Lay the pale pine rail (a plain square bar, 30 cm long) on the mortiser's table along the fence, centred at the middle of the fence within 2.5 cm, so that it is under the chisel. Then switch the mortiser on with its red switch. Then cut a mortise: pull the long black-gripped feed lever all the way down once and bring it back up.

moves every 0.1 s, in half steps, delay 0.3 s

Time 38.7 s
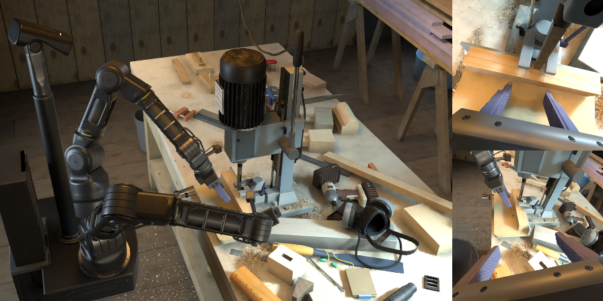C534 R526769560507561579588460524110e439705502 L500807641548586516532500405069e409695650

L457406538508500477500
L462404542508500475500
L467402546509498473500
L473402548511498474500
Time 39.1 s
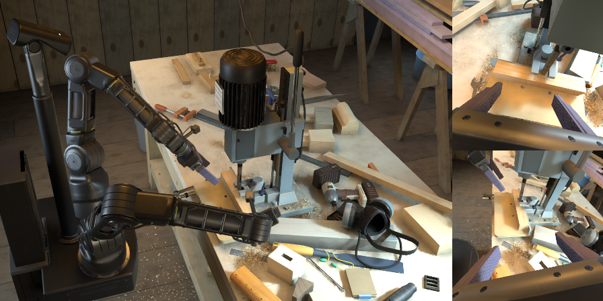C534 R526769560507561579588460524110e439705502 L488784648562575520531500405109e377692662

L479402550512498472500
L486400552510500470500
L495400553510500470500
L503400554511498468500
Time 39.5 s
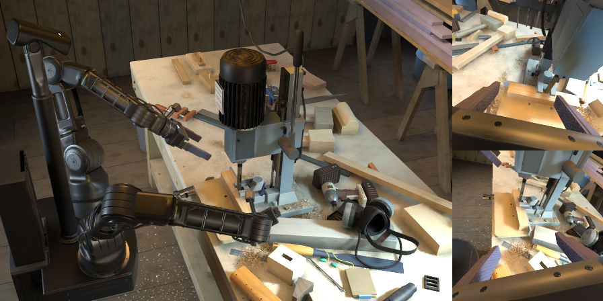C534 R525769560507561579588460524110e439705502 L482763658576559526532500405110e354699669

L515402554512498466500
L527406551512500466500
L535418546511500468500
L542434538509500473500
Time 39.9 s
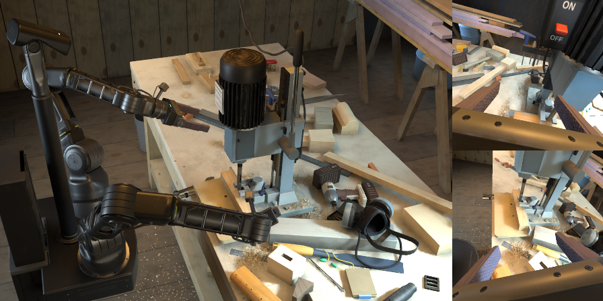C534 R525769560507561579588459524110e439705502 L483743668587540529532500405110e343705670

L542458525505500485500
L535474514
L519476506
L506472502
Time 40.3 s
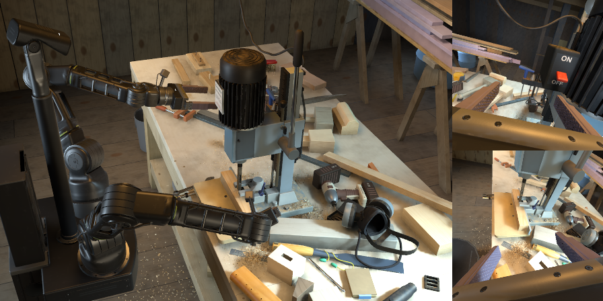C534 R525769560507561579588459524110e439705502 L491727678593519531532500405110e344705670

L496472501
L490472499
L477472494
L461484491
